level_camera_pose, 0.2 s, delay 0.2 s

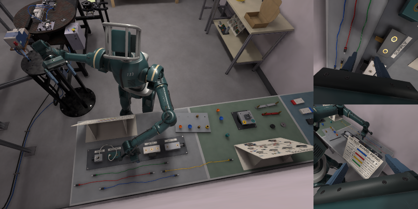R -532 738 587, 57 58 -59, -51 -32 -80, 110. L -110 1128 191, 18 97 -13, -32 18 93, 51. Base. Camera 2099, 2 88 48, 100 -3 0
R367685397557558441449468420110 L472782298518597487468518593051 B500500500

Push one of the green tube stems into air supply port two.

L494785296542591494484514598054
